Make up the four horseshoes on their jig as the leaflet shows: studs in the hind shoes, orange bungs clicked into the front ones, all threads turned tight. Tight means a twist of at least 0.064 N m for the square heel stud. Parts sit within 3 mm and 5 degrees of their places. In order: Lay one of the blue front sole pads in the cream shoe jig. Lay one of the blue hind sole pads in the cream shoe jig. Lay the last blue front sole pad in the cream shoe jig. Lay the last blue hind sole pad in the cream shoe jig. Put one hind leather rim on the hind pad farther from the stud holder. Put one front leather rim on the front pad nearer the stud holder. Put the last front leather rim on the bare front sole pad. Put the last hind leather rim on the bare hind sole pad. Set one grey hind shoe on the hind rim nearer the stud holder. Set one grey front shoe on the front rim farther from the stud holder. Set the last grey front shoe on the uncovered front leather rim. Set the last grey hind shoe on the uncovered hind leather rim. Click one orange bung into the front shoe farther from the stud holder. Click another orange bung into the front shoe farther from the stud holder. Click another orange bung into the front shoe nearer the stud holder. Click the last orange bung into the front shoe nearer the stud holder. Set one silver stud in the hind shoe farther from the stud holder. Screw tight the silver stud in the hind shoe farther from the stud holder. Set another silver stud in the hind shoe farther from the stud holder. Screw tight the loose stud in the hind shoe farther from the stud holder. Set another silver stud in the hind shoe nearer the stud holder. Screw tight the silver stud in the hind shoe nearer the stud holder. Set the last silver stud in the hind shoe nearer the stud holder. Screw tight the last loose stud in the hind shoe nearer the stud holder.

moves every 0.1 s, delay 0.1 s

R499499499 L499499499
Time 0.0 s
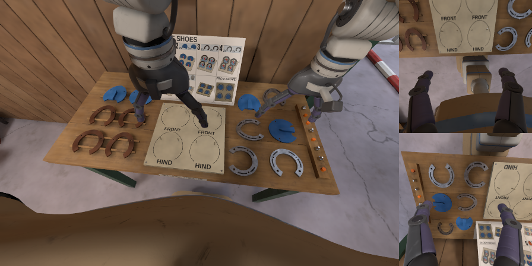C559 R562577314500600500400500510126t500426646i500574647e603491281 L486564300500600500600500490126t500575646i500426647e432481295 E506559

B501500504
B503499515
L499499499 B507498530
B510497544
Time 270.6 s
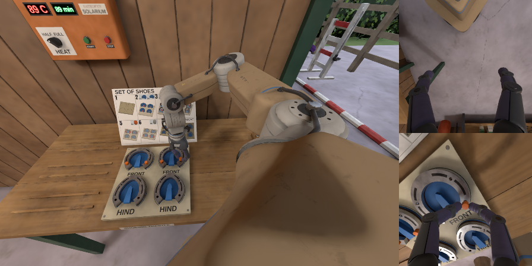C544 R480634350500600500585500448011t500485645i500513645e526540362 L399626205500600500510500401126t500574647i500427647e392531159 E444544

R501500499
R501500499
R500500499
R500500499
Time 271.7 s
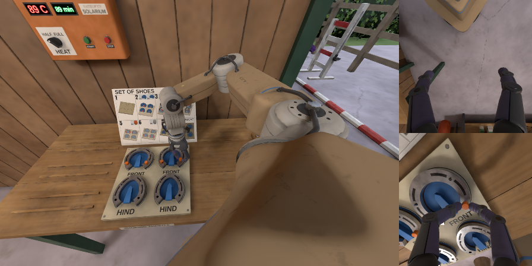C544 R480635350500600500585500448011t500486645i500513645e526541362 L399626205500600500510500401126t500574647i500427647e392531159 E444544

Rt500517493i500475487
Ri500475487
R501500500t500517492i500475487
hold
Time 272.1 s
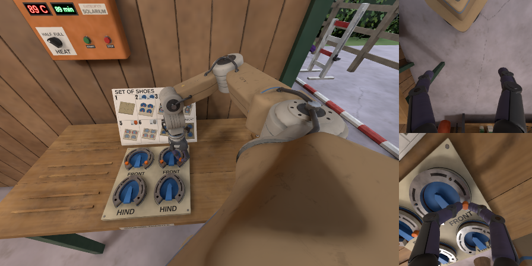C544 R480635350500600500585500448008t500487645i500512645e526541362 L399626205500600500510500401126t500574647i500427647e392531159 E444544

R501501499
R501502499
R501502499
R501503499
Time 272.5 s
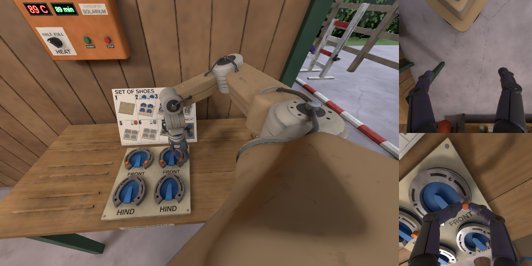C544 R480635350500600500585500448008t500487645i500512645e526541362 L399626205500600500510500401126t500574647i500427647e392531159 E444544

R501504499
R502504499
hold
R502504500
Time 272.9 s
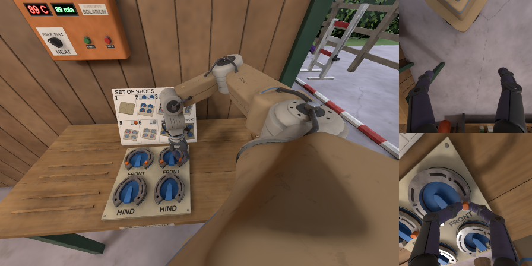C544 R480636351500600500585500448008t500487645i500512645e525541362 L399626205500600500510500401126t500574647i500427647e392531159 E444544

hold
hold
R502505499t500521490i500469483
R502506499t500532480i500456467
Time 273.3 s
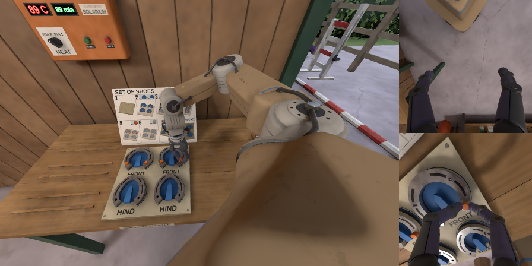C544 R480636351500600500585500448008t500487645i500512645e525541362 L399626205500600500510500401126t500574647i500427647e392531160 E444544

R502507499t500536476i500452460
R502507499t500536475i500452459
R503508499i500452461
R503509499
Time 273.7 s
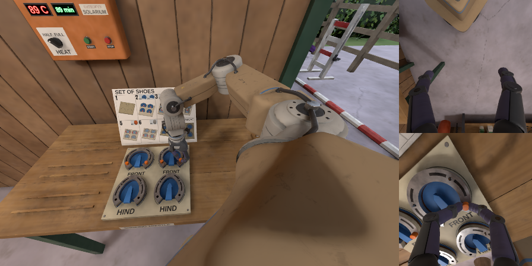C544 R480637351500600501585500448007t500488644i500512644e525542362 L399626205500600500510500401126t500574647i500427647e392531160 E444544

R503510500
R503510500
R503509499
hold
hold
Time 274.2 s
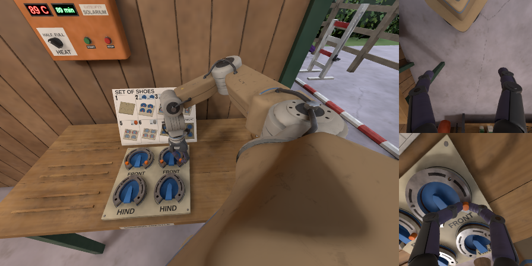C544 R479637351500600501585500448007t500488644i500512644e525542362 L399626206500600500510500401126t500574647i500427647e391531160 E444544

R502504500t500531481i500456469
R502499500t500526485i500462476
R502498500t500521489i500469483
Rt500516493i500476488
Rt500510497i500484494
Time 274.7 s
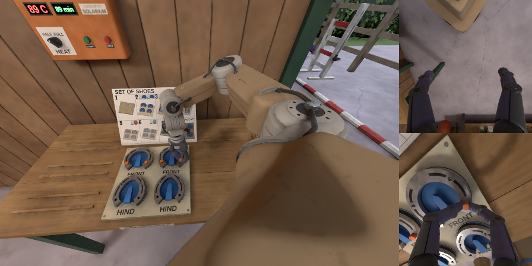C544 R480637350500600500585500448007t500488644i500512645e525542362 L399626205500600500510500401126t500574647i500427647e392531159 E444544

Rt500503499i500494498
R501499500t500502499i500496499
R501499500
hold
Rt500504499
Rt500503499i500496499
Rt500501500i500499500
Rt500499500i500501500
Rt500497500i500503500
Rt500497500i500503500
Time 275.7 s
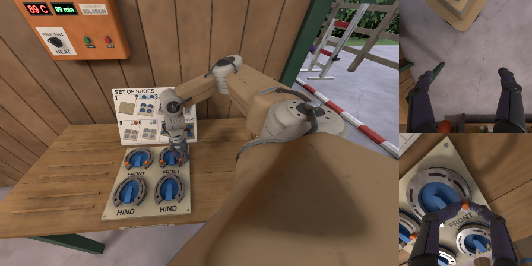C544 R480637350500600500585500448014t500484646i500515646e525542362 L399626205500600500510500401126t500574647i500427647e392531159 E444544

hold
Rt500498500i500502500
Rt500498500i500502500
Ri500502500
Ri500502501
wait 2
R501496499
R501492499
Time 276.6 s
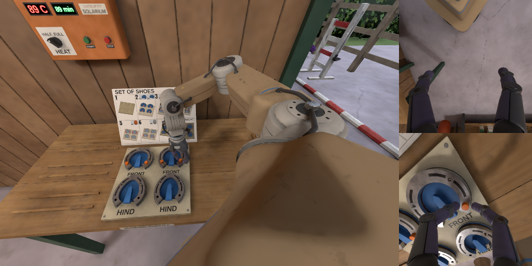C544 R480637350500600500585500448022t500481646i500519647e526542362 L399626205500600500510500401126t500574647i500427647e392531159 E444544

R501489499
R501488499
R501489500
R500491500
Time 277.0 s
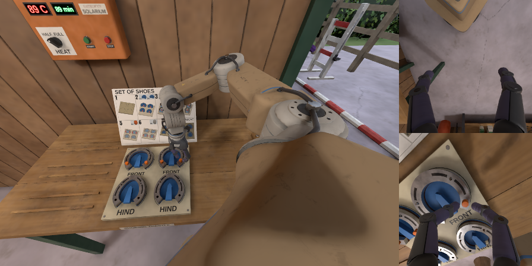C544 R480632350500600500585500448022t500481646i500519647e527539362 L399626205500600500510500401126t500574647i500427647e392531159 E444544

R500495499
hold
hold
Rt500504501i500495500
hold
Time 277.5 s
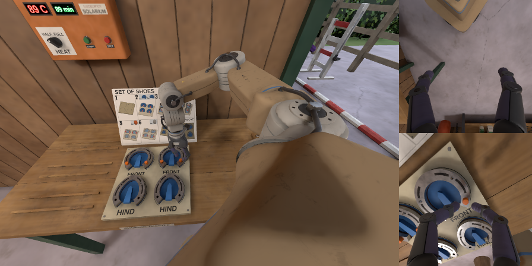C544 R480631350500600500585500448022t500481646i500519647e526539362 L399626205500600500510500401126t500574647i500427647e392531159 E444544

Rt500505500i500494500
Rt500506500i500494500
Rt500506500i500494500
Rt500505500i500494500
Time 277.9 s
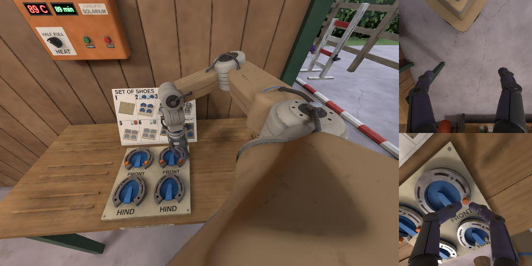C544 R480631350500600500585500448010t500486646i500513647e526539362 L399626205500600500510500401126t500574647i500427647e392531159 E444544

Rt500506500i500494500
Rt500505500i500494500
Rt500511495i500485493
Rt500524486i500465477
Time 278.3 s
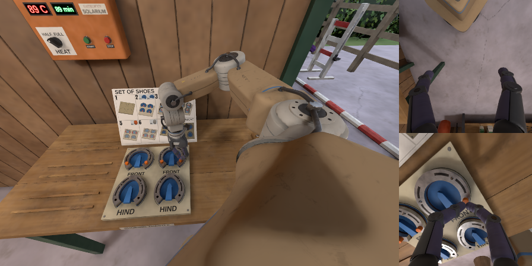C544 R480631350500600500585500448000t500494646i500506647e526539362 L399626205500600500510500401126t500574647i500427647e392531159 E444544

Rt500519489i500472483
Rt500512494i500481490
Rt500505498i500491496
Rt500501499i500496498
R501502500i500496498
R501505500i500496498
R501505499
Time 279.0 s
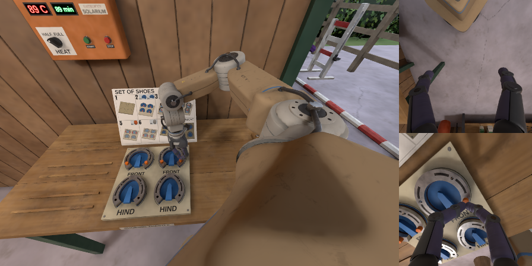C544 R480632351500600500585500448000t500493646i500506647e526540362 L399626205500600500510500401126t500574647i500427647e392531159 E444544

R501504499
R500503499i500496498
R500504499t500502498
R500505499i500497499
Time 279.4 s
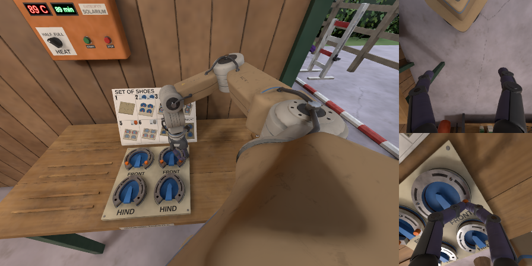C544 R480634351500600500585500448000t500493646i500506646e526541362 L399626205500600500510500401126t500574647i500427647e392531159 E444544

R501507499
R500509499t500502499
R500510499t500517491i500477487
R500510499t500530480i500460470
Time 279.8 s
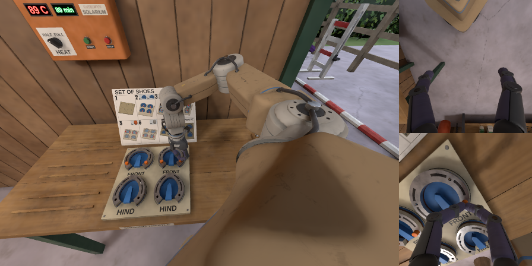C544 R480635351500600500585500448000t500492645i500506644e525541362 L399626205500600500510500401126t500574647i500427647e391531160 E444544

Rt500537471i500452456
R502509498499500500500t500536473i500453458
hold
R502507498t500493503i500502504
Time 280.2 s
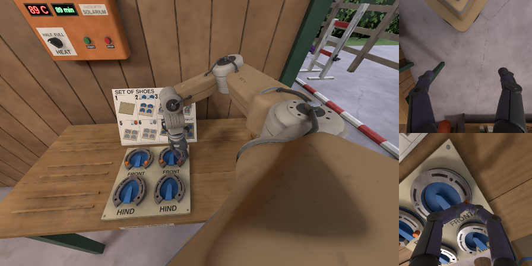C544 R479635351500600500585500447000t500495643i500504643e526541362 L399626205500600500510500401126t500574647i500427647e391531160 E444544

R502504498
R502500498
R501496498i500502504
R501492499t500507497i500497499
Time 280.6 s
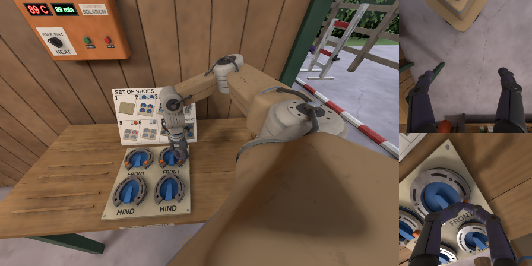C544 R480634351500600500585500447000t500488646i500503644e526541362 L399626205500600500510500401126t500574647i500427647e392531159 E444544

R502487499t500524488i500474483
R501484499t500535476i500458462
R501487499t500536472i500455455e498489500
R501492499t500535473i500455456e496490500
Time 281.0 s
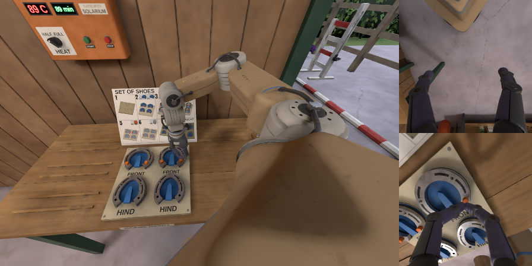C544 R480629350500600500585500448000t500493644i500503644e527537362 L399626205500600500510500401126t500574647i500427647e392531159 E444544

hold
Rt500531476i500457460
Rt500526481i500463468
Rt500521486i500469476
R502498500500501500500t500517489i500474481
R511499500500507500500t500510493i500484489
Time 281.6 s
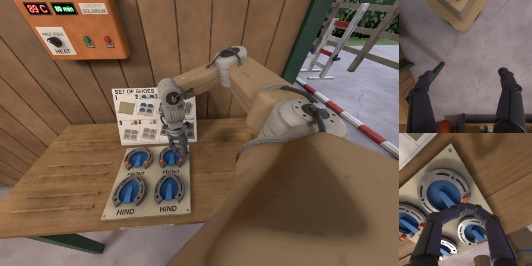C544 R480628350500600500585500447000t500493644i500503644e527536362 L399625205500600500510500401126t500574647i500427647e392530159 E444544

R523500499500514500500t500495499i500504499
R540501500500523500500t500485502i500519504
R554501500500532500500t500484502i500521504
R558501500500536500500t500489502i500516503
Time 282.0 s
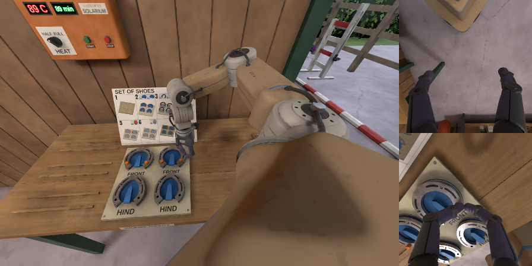C544 R493629351500600500567500426012t500483644i500512645e543537363 L400625205500600500510500401126t500574647i500427647e392530159 E444544

R558501500500536500500t500497501i500506501
R559501500500536500500t500501501
R559500500500537499500i500499500
R559499500500537499500t500502500
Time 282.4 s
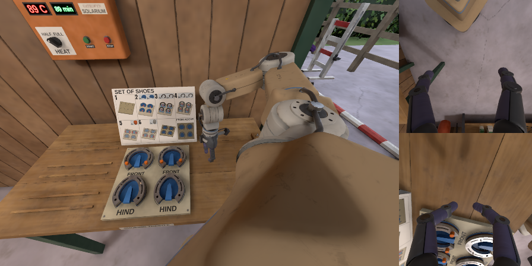C544 R519629351499600500518500402028t500477646i500522647e570539357 L399625205500600500510500401126t500574647i500427647e391530159 E444544

R559499499500536500500i500498500
R560500497499536500500
R559499495499537499500t500501500e546490458 Le500500501
R558498491500537499500
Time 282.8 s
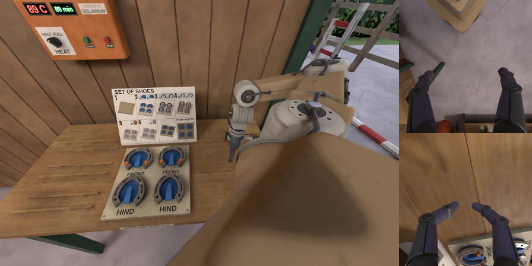C544 R544630351499600499463499407025t500479646i500520647e594537339 L399625205500600500510500401126t500574647i500427647e391530159 E444544

R556498486501536499500
R554499479500536500500t500501500i500499499e531491446
R552499473500536500500e526493442
R548499469500535499500i500499500
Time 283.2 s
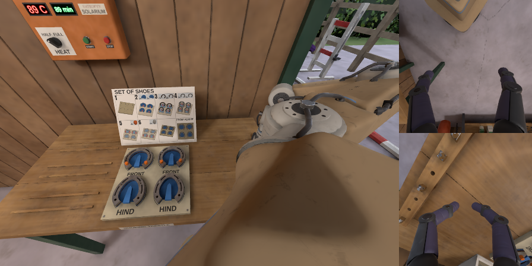C544 R569630344499600500419499442023t500480646i500519647e608533315 L399626205500600500510500401126t500574647i500427647e391531159 E444544

R543500467500533499500e511483451
R535502470500528500500e504478464
R525504477500520500500e500481479
R515508486500512500500e499488493
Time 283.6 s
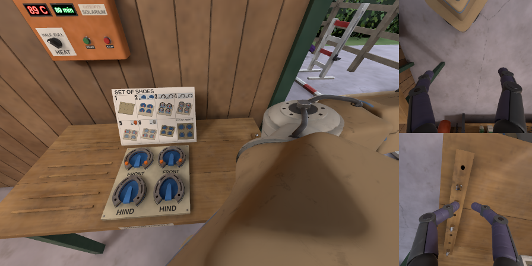C544 R586631332500600500401500484022t500480646i500519647e611525299 L399626206500600500510500401126t500574647i500427647e391531160 E444544

R507511493500506500500e498496506
R503507497e499498506
hold
hold
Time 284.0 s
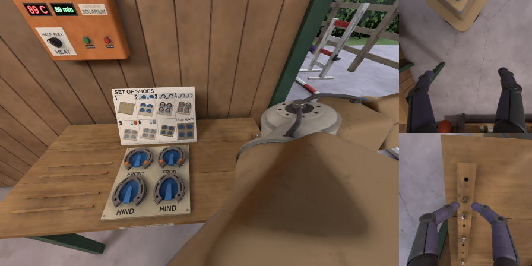C544 R589634329500600500400500492022t500480646i500519647e611523300 L399625205500600500510500401126t500574647i500427647e391530160 E444544

R500499499
hold
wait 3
R501504499500502500500
R501509499e500504506
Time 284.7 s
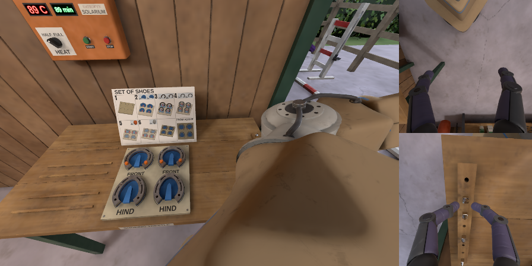C544 R589635329500600500400500492022t500480646i500519647e611524300 L399626206500600500510500401126t500574647i500427647e391531160 E444544

R501512499501502500500e499504509
R501511499e499504509
R500508499e499503508
R501505499e499502506
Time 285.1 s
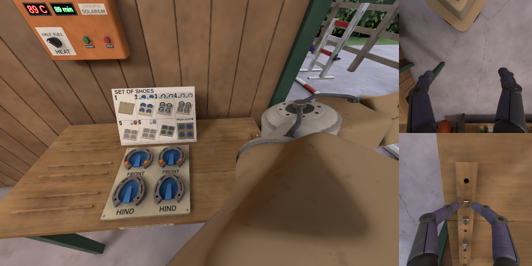C544 R589640329500600500400500495022t500480646i500519647e610526304 L399625206500600500510500401126t500574647i500427647e391531160 E444544

Re499500504
hold
hold
hold
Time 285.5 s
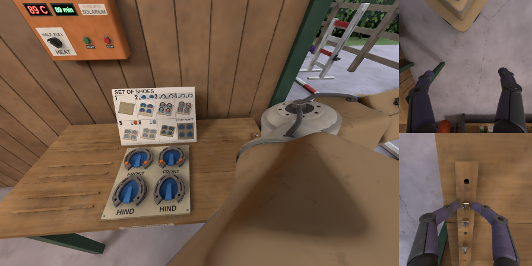C544 R589641329500600500400500495022t500480646i500519647e610525305 L399626206500600500510500401126t500574647i500427647e391531160 E444544

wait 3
R500500499t500504500i500495500
Re498498506
Rt500504500i500495500
Rt500504500i500495500
Rt500504500i500495500
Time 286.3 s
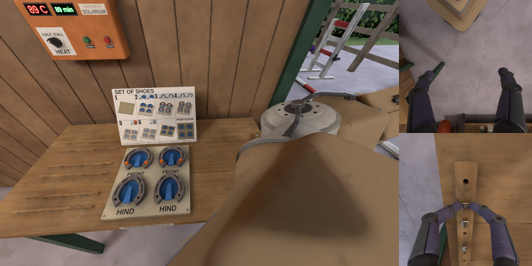C544 R589641329500600500400500495014t500484646i500515647e610524306 L399625206500600500510500401126t500574647i500427647e391531160 E444544

Rt500504500i500495500
Rt500501499i500496498
Rt500505498i500490496
Rt500509496i500485493
Rt500510496i500485494
Rt500510496i500485494
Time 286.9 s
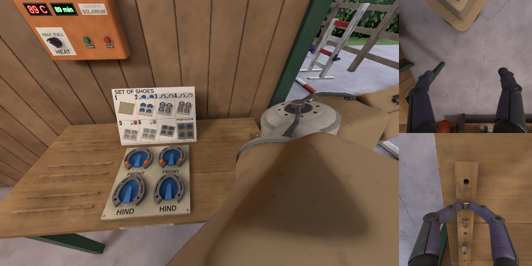C544 R589641329500600500400500495009t500487645i500512646e610524306 L399625206500600500510500401126t500574647i500427647e391530160 E444544

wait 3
R501489499e497487502
R500477501500499500500e492472507
R493470507500493500500e486465516
R484470514500484500500e484469521
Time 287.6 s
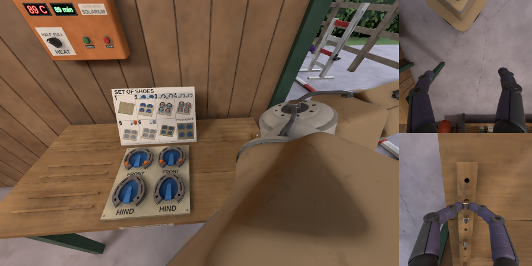C544 R589636329500600500400500494009t500487645i500513646e608518307 L399625206500600500510500401126t500574647i500427647e391530160 E444544

R471481525500471500500e485486531
R461493533500461500500e484504541
R454498533500458500500e483513544
R450499530500456500500e481517543
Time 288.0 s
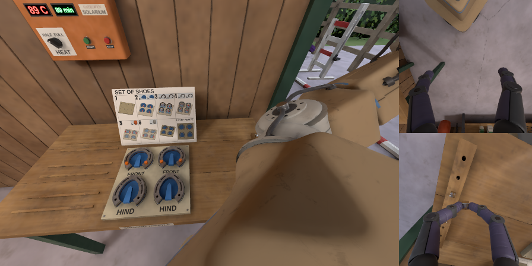C544 R577628340500600500410500456009t500487645i500513646e601512321 L399626206500600500510500401126t500574647i500427647e391531160 E444544

R448499523500457500500e479521541
R446499517500457500500
R443498511501456501500
R442498505501457501500
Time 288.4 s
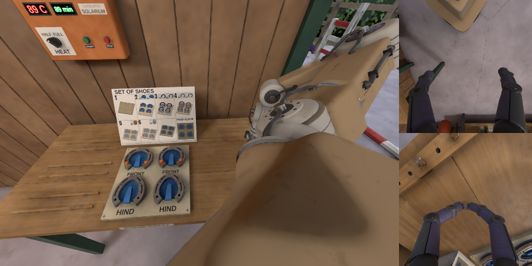C544 R554628351500600499458500409009t500487645i500512646e592521339 L399625205499600500510500401126t500574647i500427647e391530159 E444544

R442498499501457500500
R442499494501457500500
R449499490500462500500
R456499486500466500500e455528520
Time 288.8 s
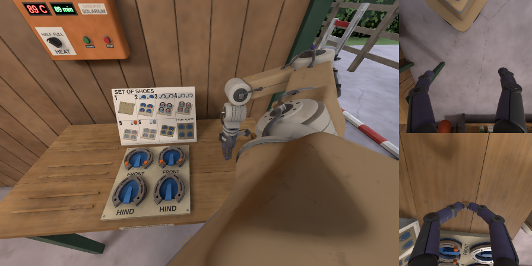C544 R528628351500600500523500403009t500487645i500512646e576537353 L399625205500600500510500401126t500574647i500427647e391530159 E444544

R456499483500466500500e449518518
R452498481501463500500e441505517
R447498477501458500500e431500513
R446498476501457500500e429492507
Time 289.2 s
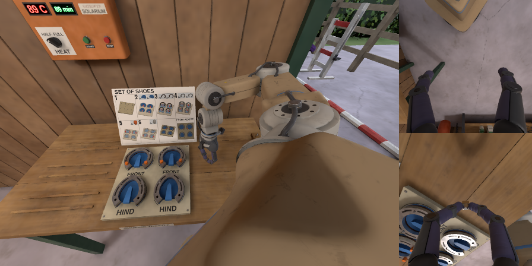C544 R505628343500600500576500435009t500487645i500512646e546545362 L399625205499600500510500401126t500574647i500427647e391530159 E444544

R446499475500457500500e430485500
R447498476500457500500e431479492
R446498475499456500500e432474484 Le500501501
R447498475499456501500e439478478
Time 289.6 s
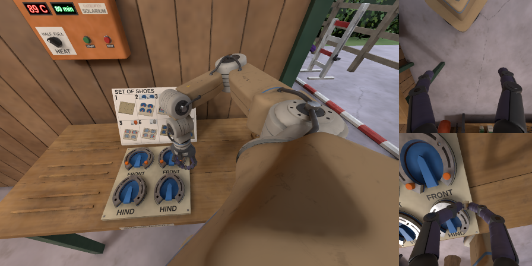C544 R481628332501600501600499496009t500487645i500513646e516536359 L399626205500600500510500401126t500574647i500427647e392531159 E444544

R447498475500456501500e444486474
R447498475500457501500
R447498476500457501500
R446498476500456501500
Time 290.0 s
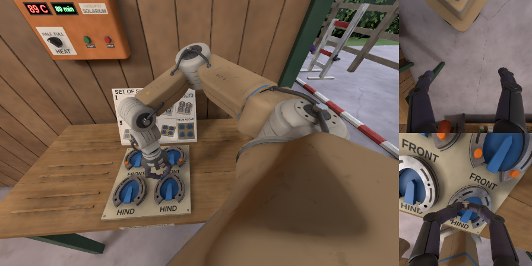C544 R461628323501600501586499551009t500487645i500513646e498532350 L400626205500600500510500401126t500574647i500427647e392531159 E444544

R448499476500457501500
R448499476499457501500
R453499478500460501500
R463500483500468501500
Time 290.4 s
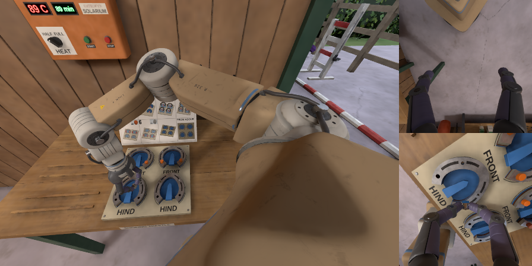C544 R434628312501600500529500596009t500487645i500512646e477532326 L400626205500600500510500401126t500574647i500427647e392531159 E444544

R473501488500476501500
R482504492500484501500
R489506495500490501500
R495508498500495501500
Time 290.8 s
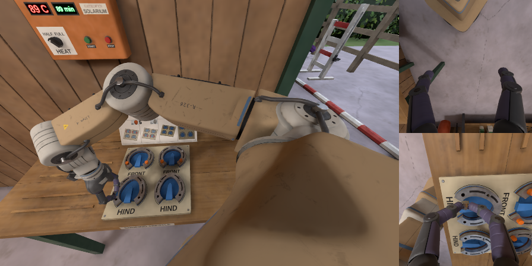C544 R423630306501600500496500600009t500487645i500512646e471535313 L400626205500600500510500401126t500574647i500427647e392531160 E444544

R499507499500498501500
R501503500
hold
hold
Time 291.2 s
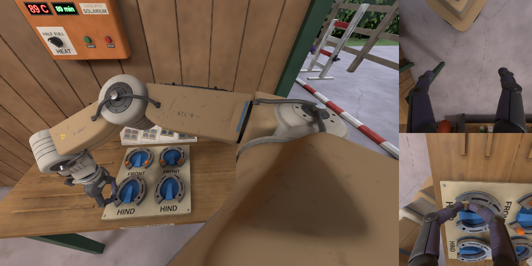C544 R421633306500600500493500600009t500487645i500512646e471537312 L400626205500600500510500401126t500574647i500427647e392531159 E444544

hold
hold
R503499501
R504499501
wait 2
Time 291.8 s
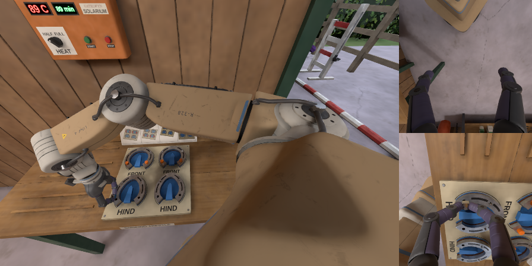C544 R422633306500600500493500600009t500487645i500512646e471537313 L400626205500600500510500401126t500574647i500427647e392531159 E444544

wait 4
R503500499500499500500
R504501498
R503501498
R502501500
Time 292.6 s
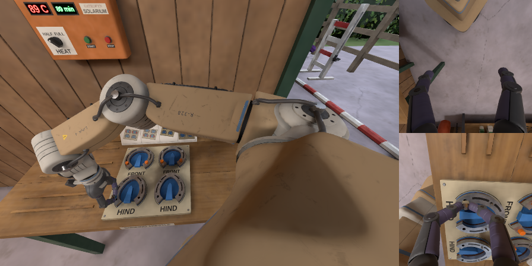C544 R422633306500600500492500600009t500487645i500512646e471537313 L400626205500600500510500401126t500574647i500427647e392531159 E444544

R502501500
R502501500
hold
R503500500
